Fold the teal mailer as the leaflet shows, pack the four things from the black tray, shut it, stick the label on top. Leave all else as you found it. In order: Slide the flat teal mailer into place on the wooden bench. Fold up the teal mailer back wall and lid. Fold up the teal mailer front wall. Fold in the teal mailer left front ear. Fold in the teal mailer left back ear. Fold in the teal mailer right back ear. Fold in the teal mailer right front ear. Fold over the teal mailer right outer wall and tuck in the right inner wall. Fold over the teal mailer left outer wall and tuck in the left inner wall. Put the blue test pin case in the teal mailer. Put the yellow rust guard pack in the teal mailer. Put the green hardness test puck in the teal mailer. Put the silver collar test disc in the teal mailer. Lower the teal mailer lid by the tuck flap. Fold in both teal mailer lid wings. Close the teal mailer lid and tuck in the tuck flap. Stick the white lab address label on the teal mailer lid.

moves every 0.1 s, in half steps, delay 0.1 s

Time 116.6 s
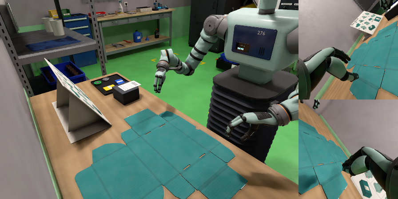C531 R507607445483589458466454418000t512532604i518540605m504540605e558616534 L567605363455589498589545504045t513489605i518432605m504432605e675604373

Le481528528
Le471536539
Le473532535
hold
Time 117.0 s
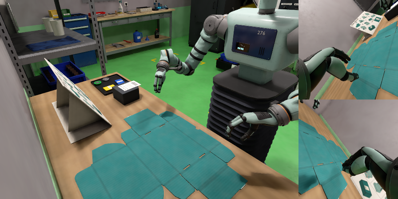C531 R507607445483589458466454418000t512532604i518540605m504540605e558616534 L567605363454589498589546504045t513489605i518432605m504432605e671609378

hold
R496500496 L496500496
R463522471 L461522471
R427546447500498500500e469492445 L425546445e429502495
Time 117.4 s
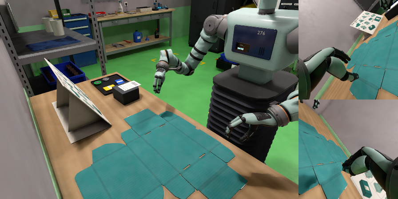C531 R506608444483589457466454418000t512532604i518540605m504540605e558616534 L565606362454589498589546504045t513489605i518432605m504432605e669611380

R411556434e462488433 L408558434e413498494
R409556432t501504499e455480432 L405558432e411488488
R411556434500500502500e451472428 L410554434498498500500e408478486
R416554438500498502500e451464424 L414552438e405470489
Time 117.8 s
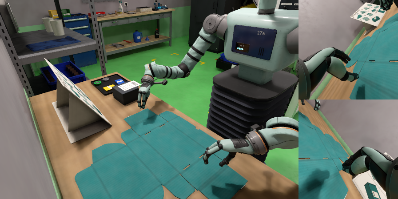C531 R486621429484589458467455417000t512533604i518540605m504540605e549613521 L544619347455589499589545504045t513489605i518432605m504432605e652609378

R427554445 L423554445
R442552455500500502500 L435554454
R468544475 L466544475
R491532493500500502500 L492532497
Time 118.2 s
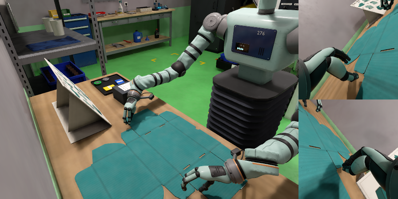C531 R471634417485589457469455417000t512533604i518540605m504540605e539605505 L528631336455589499589545504045t513489605i518432605m504432605e631602375

R504512502 L502514504498500500500
hold
R500500500 Lt500503500
Lt501505500
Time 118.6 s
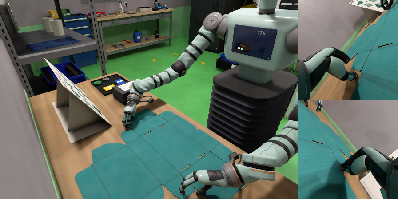C531 R471637417484589457469454417000t512533604i518541605m504540605e539604503 L528634336455589498589545504042t512486604i518432605m504432605e629601376

Rt500505499i500499499
R502500502t501507498i500497498m500498499 L502502504t501506501
R511498505500494500500 L507500513500504500500
R519496514502488500500t500503499i500499500m500499500 L512498525500510498500t502507501
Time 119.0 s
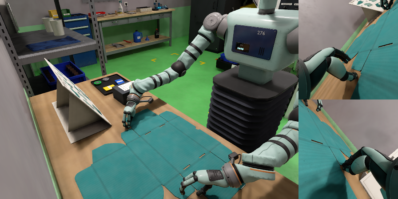C531 R471637418484589457469455416000t512535603i518540605m504540605e539604503 L528634336455589498589545503042t512486604i518432605m504432605e629601376

R527496530504484498500t500501499i500501500m500500499 L522498538500516496500t502507500
R532496543504480498500 L531500549502520496500t503508500
R537496553504478500500 L537500557502520498500
R540498559504478500500i500501500 L538500561500520498500
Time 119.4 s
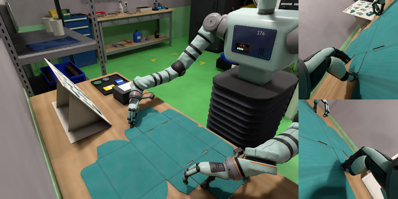C531 R477637425490590458480457412000t511534603i518540605m503541604e539606509 L533634345458591503590542492045t512489604i518432605m504432605e634604376

R542498558504482498500m500499500 L538502563500516496500
R542498558502486498500 L540502563502512498500
R540498559 L540502563502508500500
R540498559500496498500t501502500 L540502561502504500500
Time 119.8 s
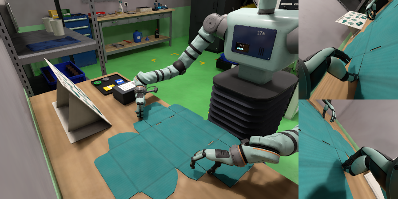C531 R486637437495591459491459409000t511534603i518540605m503541605e543609522 L541634358460591507590541483046t512491604i518432605m504432605e644609379

R537498553 L535502553e535522527
R530498543e527510536 L528502544t503503500
R523500534 L523502534
R516500525 L519502526
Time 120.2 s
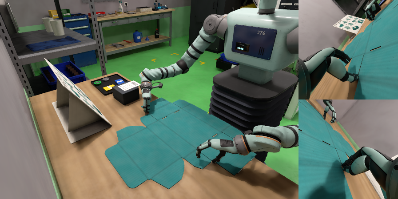C531 R493637448496591459491459409000t511534603i518540605m503541605e549612533 L548634368460591507590541482047t512491604i518432605m504432605e653614384

R509498513 L509502515t503502500
R504498504 L505502508
L502500504
hold
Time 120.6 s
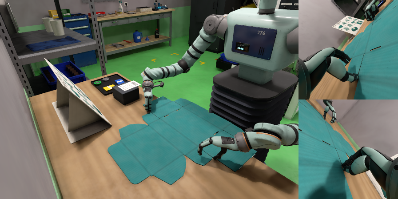C531 R495637451496591459491459409000t511534603i518540605m503541605e551612536 L550634371460591508590541482046t513490604i518432605m504432605e656615386

R500490500 L500494502t503502501
R496454496 L496458498t503501501
R491422493 L491424493
R493442495 L493442495t498498500
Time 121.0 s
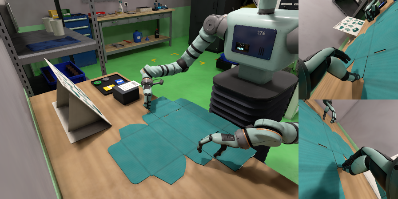C531 R494631450497591459491459409000t511534604i518540605m503541605e549611537 L549628370460591508590541482048t515492605i518432605m504432605e655614384

L500478498t497498500
R502494500 Lt498498499
hold
R502496502 B499500500
B490499501
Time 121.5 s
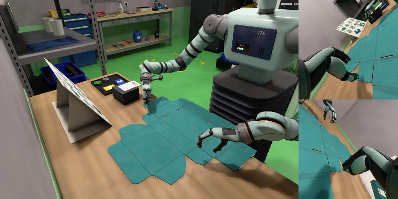C531 R493626449497591459491459409000t511534604i518540605m503541605e546609538 L548623370460591508590541482045t513490604i518432605m504432605e654611381

B477497502
B467496503
B466496503
Ri500501500 L505494506 B475497502
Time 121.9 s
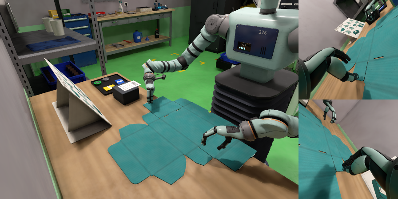C531 R500626454497591459492459409000t511534604i518540605m503541605e553609544 L555624375460591508590541483045t513490604i518432605m504432605e662612387

B489499500
hold
hold
hold
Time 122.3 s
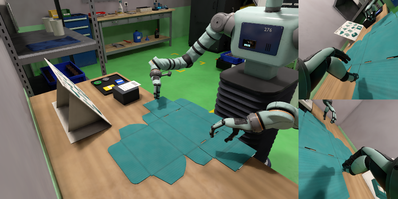C531 R505626459497591459492459409000t511534604i518540605m503541605e557609547 L561623380460591507590541483045t513490604i518432605m504432605e666611391

hold
hold
hold
hold
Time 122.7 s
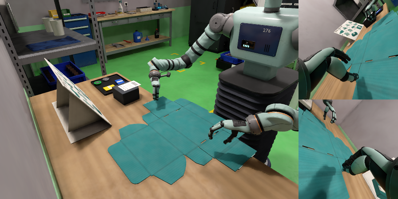C531 R505626459497591459492459409000t511534604i518540605m503541605e557609548 L561623380460591507590541483045t513490604i518432605m504432605e666612391

hold
hold
R512500461504494502500 L528502546503506508500
R521504422508488501500 L557508591505512516500
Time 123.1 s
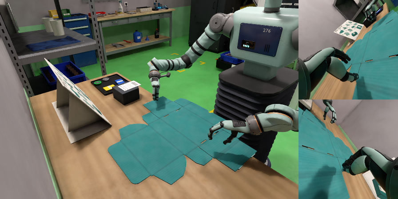C531 R505626459497591459492459409000t511534604i518540605m503541605e557609547 L560623380460591508590541483045t513490604i518432605m504432605e666611391

R524506409510488501500 L566510604506514518500e573534568
R522506408510488501500 L564512605506514518500
R522508408510486501500 L560514603506516518500
R522508408510486501500 L560514605508516517500e571510570
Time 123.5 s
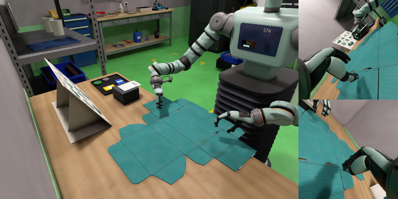C531 R509628440500594466501466406000t511534604i518540605m503541605e551607532 L573626401450585515582552477045t513490604i518432605m504432605e682618405

R520508412510488501500 L562512605508516517500e569506576
R519508420508490501500 L557514599506514518500
R515514444506492501500 L539528579505512514500
R509520471 L519540552505508510500
